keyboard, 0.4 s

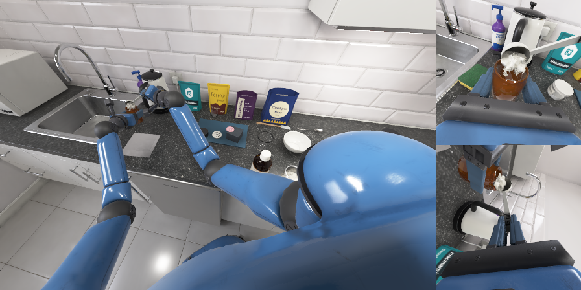R -338 368 619, -77 23 59, -44 -87 -24, 13. L -431 469 611, -1 34 94, 100 0 2, 60. Base. Head -29 50. Camera 604, 0 77 64, 100 0 0

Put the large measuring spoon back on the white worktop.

R> a5 r3 s3 i20 q12 l4 x13 L> x10
